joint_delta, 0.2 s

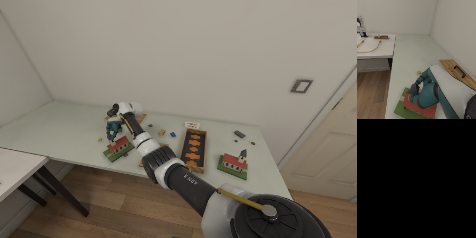R joints 60 2 50 33 -72 -2, 713 -126 135, -7 49 -87, 98 18 2, 12, tips 16 27 124, 15 63 126, 6 45 63, -10 43 56, -22 41 51. Torso joints 334. Base. Head -40 34. Camera 83 -60 649, 60 -53 -60, -64 -76 3

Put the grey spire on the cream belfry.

R498500499500503499488t500509498i502489497m500500500r500499500l500500500 B500500500
